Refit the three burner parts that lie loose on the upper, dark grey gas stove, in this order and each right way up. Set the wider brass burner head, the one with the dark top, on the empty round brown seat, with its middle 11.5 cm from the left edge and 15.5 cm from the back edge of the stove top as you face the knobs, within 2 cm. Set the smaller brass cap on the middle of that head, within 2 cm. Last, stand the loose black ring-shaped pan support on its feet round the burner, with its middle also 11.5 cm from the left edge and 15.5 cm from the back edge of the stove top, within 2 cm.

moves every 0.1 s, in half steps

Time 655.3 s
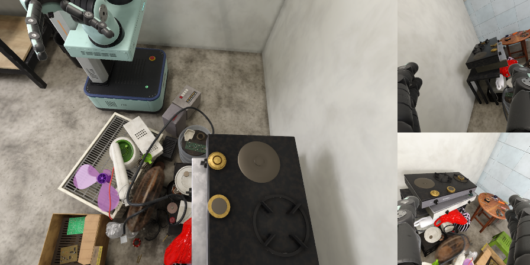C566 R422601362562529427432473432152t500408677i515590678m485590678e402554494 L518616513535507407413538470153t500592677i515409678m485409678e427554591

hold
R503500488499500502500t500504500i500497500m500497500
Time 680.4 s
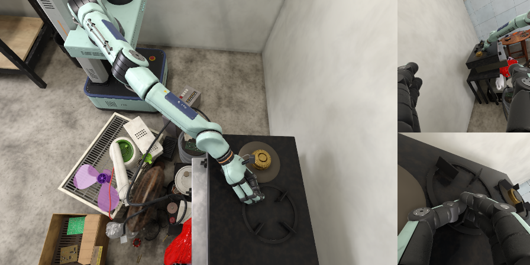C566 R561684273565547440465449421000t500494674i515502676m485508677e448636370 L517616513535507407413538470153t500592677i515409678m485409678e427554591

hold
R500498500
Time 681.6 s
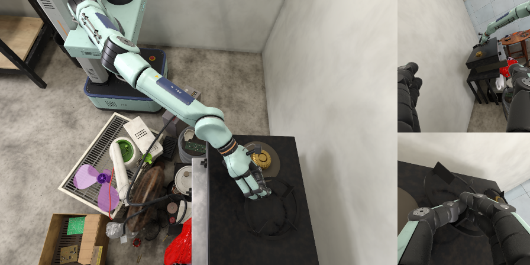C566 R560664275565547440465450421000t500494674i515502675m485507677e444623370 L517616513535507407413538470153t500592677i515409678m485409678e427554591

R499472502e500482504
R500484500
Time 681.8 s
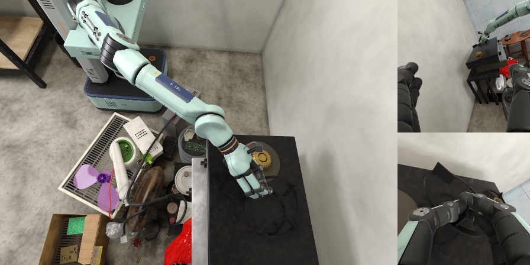C566 R560661275565547441465450421000t500494674i515502675m485507677e444621370 L518616512535507407413538470153t500592677i515409678m485409678e427554591

hold
hold
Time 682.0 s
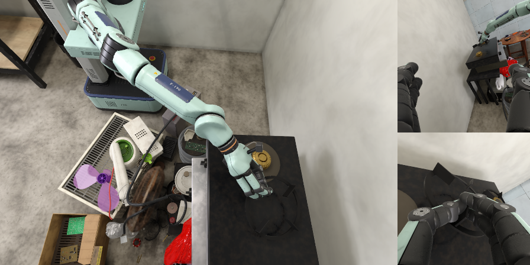C566 R559660275565547441465450421000t500494674i515502675m485507677e444621370 L518616512535507407413538470153t500592677i515409678m485409678e427554591

R501496503
R501496519498500499500
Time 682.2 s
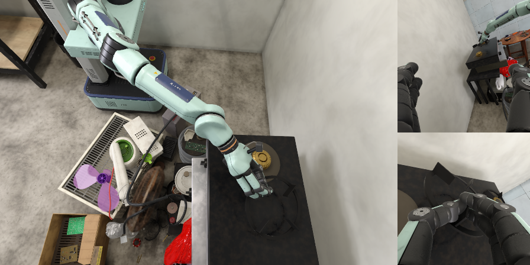C566 R559660275565547441464450421000t500494674i515502675m485507677e444620370 L518616512535507407413538470153t500592677i515409678m485409678e427554591

R501496538
R501496554
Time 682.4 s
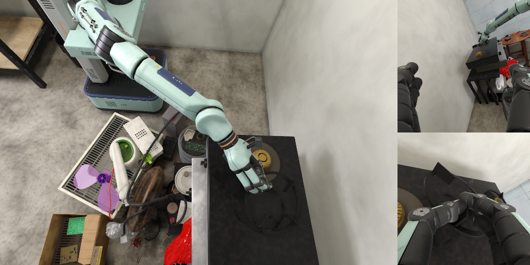C566 R560660280565547440464449421000t500494674i515502675m485507677e443615371 L517616512535507407413538470153t500592677i515409678m485409678e427554591

R501498561
R499500562
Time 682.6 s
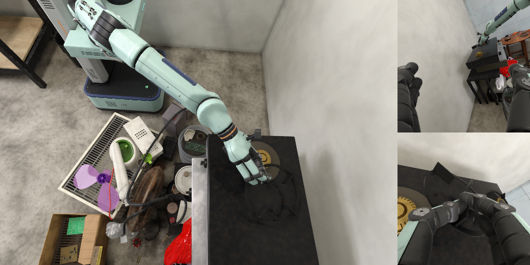C566 R560660287565547440465449421000t500494674i515502675m485507677e443607375 L518616513535507407413538470153t500592677i515409678m485409678e427554591

R496498558
R496498555e495454525
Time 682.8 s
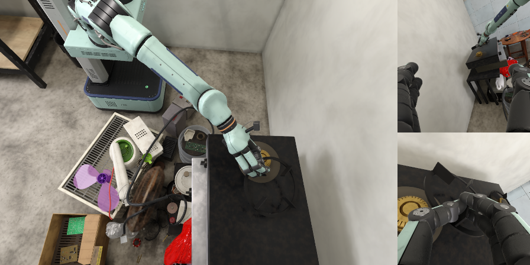C566 R560660291565547440465449421000t500494674i515502675m485507677e444600379 L518616513535507407413538470153t500592677i515409678m485409678e427554591

R497500556e483470506
R498508566e478476501
